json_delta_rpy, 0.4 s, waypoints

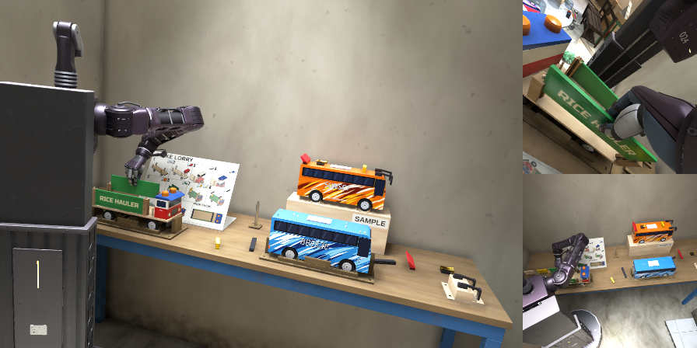R 354 -174 939, 1 8 -100, -91 42 3, 2, tips 13 30 105, 20 44 106, 5 44 106, -8 36 47, -18 35 43. Base. Camera -1254 -436 1358, 97 -16 -20, -14 -98 11

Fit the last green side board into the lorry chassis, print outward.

{"arm": {"position": {"x": 0.0, "y": 0.1, "z": -10.0}, "grip": 0.00, "thumb": {"thumb_x": 2.1, "thumb_y": 11.3, "thumb_z": -3.7}, "index": {"index_x": -1.3, "index_y": -4.5, "index_z": -2.2}, "middle": {"middle_x": 0.2, "middle_y": -4.0, "middle_z": -1.8}, "ring": {"ring_x": -0.1, "ring_y": -0.3, "ring_z": 0.2}, "little": {"little_x": 0.3, "little_y": 0.0, "little_z": 0.0}}, "base": {"forward": 0.0, "left": -0.1, "turn_left": 0.0}}
